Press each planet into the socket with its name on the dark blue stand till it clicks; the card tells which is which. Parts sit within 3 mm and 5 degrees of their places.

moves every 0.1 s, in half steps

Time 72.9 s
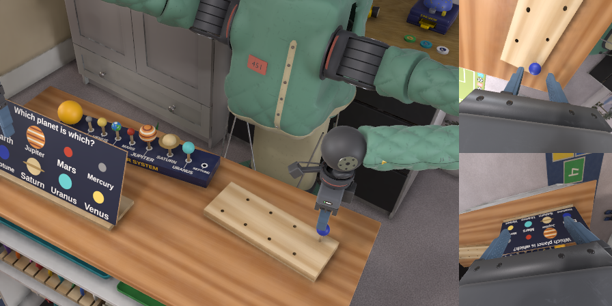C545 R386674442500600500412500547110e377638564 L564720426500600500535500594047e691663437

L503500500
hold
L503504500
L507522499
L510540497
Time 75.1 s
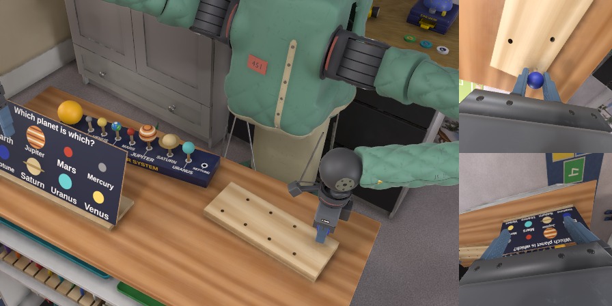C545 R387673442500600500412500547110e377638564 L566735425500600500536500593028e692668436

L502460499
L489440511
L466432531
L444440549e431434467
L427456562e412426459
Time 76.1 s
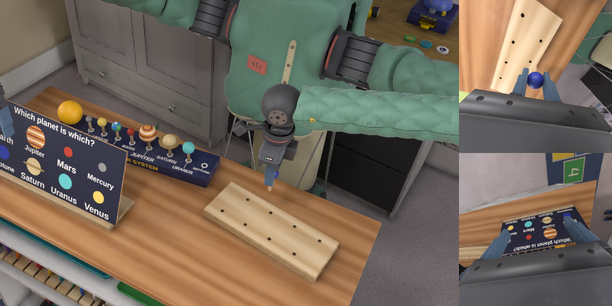C545 R387674442500600500412500547110e377638564 L536715449500600500536500593028e659643423

L414496572e364444472
L417500570e363452478
L419502568e361456484
L419506568e357462490
L417510570e354468495
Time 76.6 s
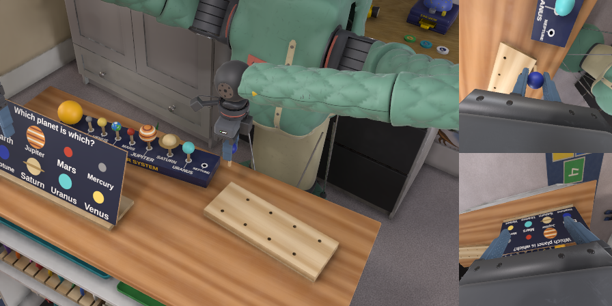C545 R387673442500600500412500547110e377637564 L509715471500600500536500593028e624631418

L425520564e360478500
L435530556e372488501
L454532539
L479528519
L497520505
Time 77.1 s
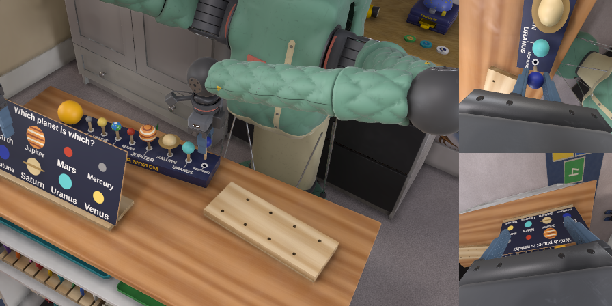C545 R386674442500600500412500547110e377637564 L496722481500600500536500593028e600629417

L502510503
hold
hold
hold
hold
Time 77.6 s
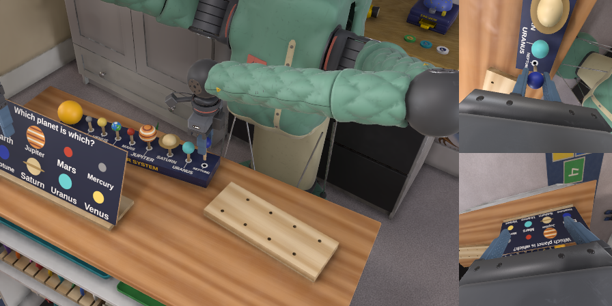C545 R386673442500600500412500547110e377637564 L496723482500600500536500593028e599630417

L503514498
L500530497
L502534499
L503528500e468504502
L503526500
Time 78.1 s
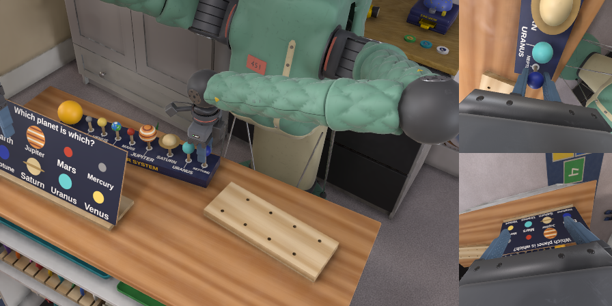C545 R386674442500600500412500547110e377637564 L496730481500600500536500593028e597633416

L501526502
L503526500
L503528500
L503530500
hold
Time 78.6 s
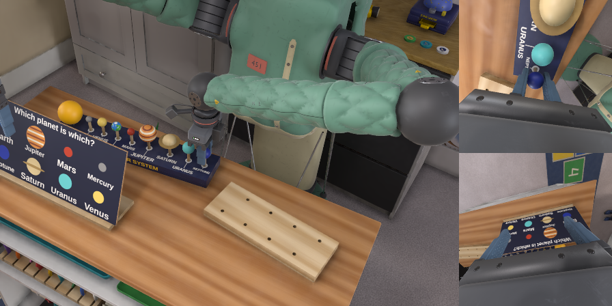C545 R387673442500600500412500547110e377637564 L496732481499600500536500593028e595634415

hold
hold
L504514499
L504500499
L503496500
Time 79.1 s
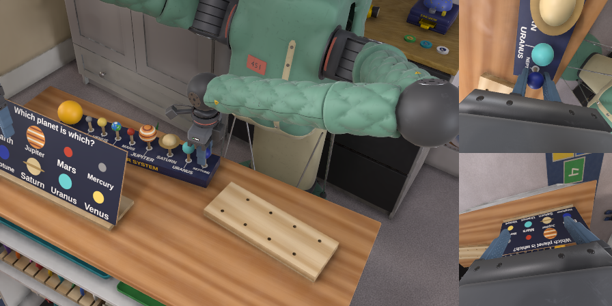C545 R386674442500600500412500547110e377638564 L496732481500600500536500593028e596634415

hold
L503496500
hold
L503496500500498500529
hold
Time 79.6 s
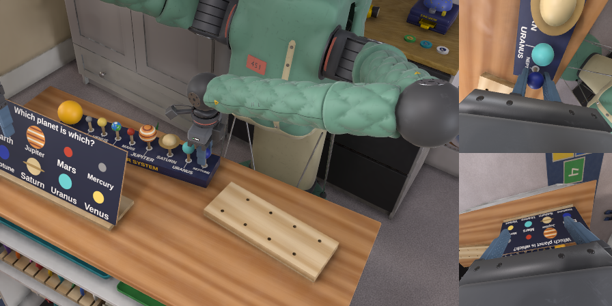C545 R387673442500600500412500547110e377637564 L496732481500600500535500594028e596634415

L503496500500500500500
hold
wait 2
L503498500
L503480500e487482510
L503458500
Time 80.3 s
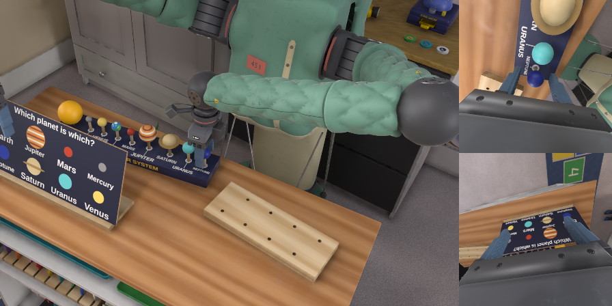C545 R386674442500600500412500547110e377637564 L496730481500600500535500594057e597633416

L501430502
L498408501e504458522
L491398505e498452527
L482400509e484454528
L464410516e458458528
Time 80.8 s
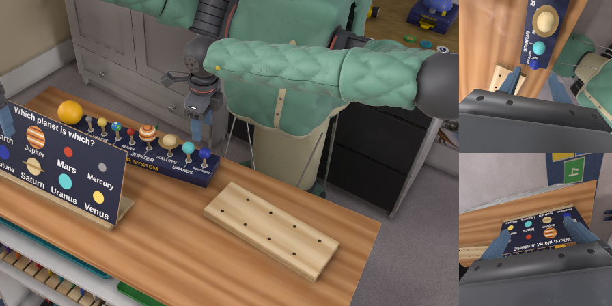C545 R387673442500600500412500547110e377637564 L494709482500600500535500594057e601622421

L445422520e434460529
L430440527e412466531
L421452532e402470534
L433468527e411480529
L455480520e430488521
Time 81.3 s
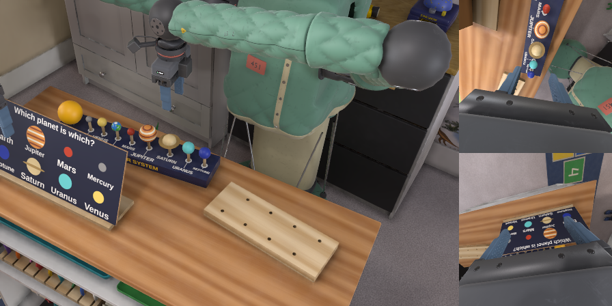C545 R386674442500600500412500547110e377637564 L474690489500600500535500594057e585614428

L479492509e454494513
L497498502
hold
hold
hold
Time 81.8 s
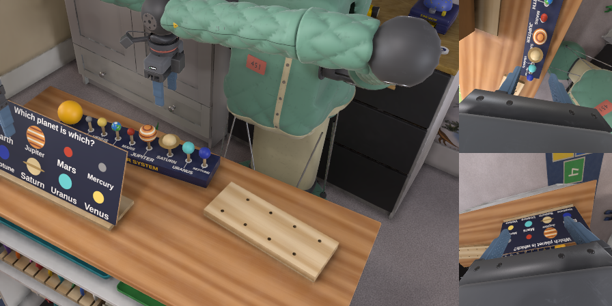C545 R387673442500600500412500547110e377637564 L472689490500600500535500594057e582613429

L500500500
hold
hold
hold
hold
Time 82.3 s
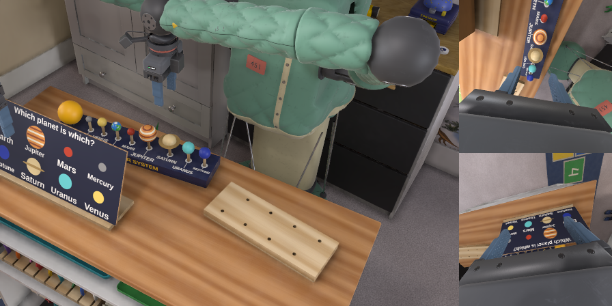C545 R387673442500600500412500547110e377637564 L471689490500600500535500594057e582614429

hold
hold
hold
hold
hold
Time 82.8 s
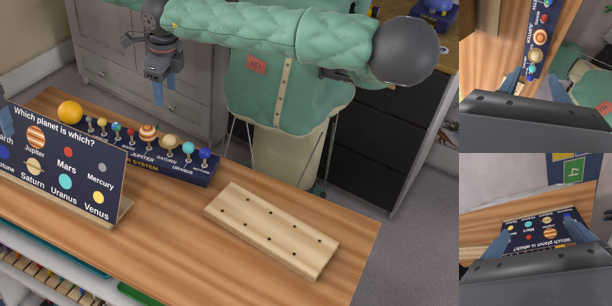C545 R386673442500600500412500547110e377637564 L471689490500600500535500594057e582614429

done
